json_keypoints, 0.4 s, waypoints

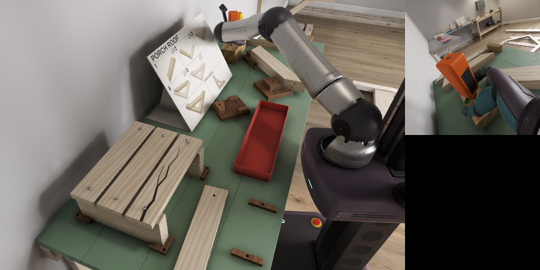R 345 -754 115, 28 -77 -58, -94 -34 0, 69, tips 15 5 124, 24 89 126, 6 89 125, -10 40 66, -21 39 60. Base. Camera 420 599 721, 3 -74 -67, -100 -5 0
{"arm": {"points": [312.4, -661.9, 184.6, 387.6, -738.9, 115.3, 303.4, -769.0, 115.0], "thumb": [14.9, 4.6, 124.3], "index": [23.6, 88.5, 125.5], "middle": [6.4, 89.4, 125.4], "ring": [-9.7, 40.0, 66.0], "little": [-21.1, 38.8, 59.8]}, "base": [0.0, 0.0, 0.000]}

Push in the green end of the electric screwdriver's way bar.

{"arm": {"points": [294.6, -671.3, 180.3, 370.0, -748.4, 111.3, 285.8, -778.6, 111.1], "thumb": [15.2, 4.4, 124.3], "index": [23.6, 88.6, 125.5], "middle": [5.8, 89.3, 125.3], "ring": [-9.8, 40.0, 65.9], "little": [-20.8, 38.7, 59.9]}}
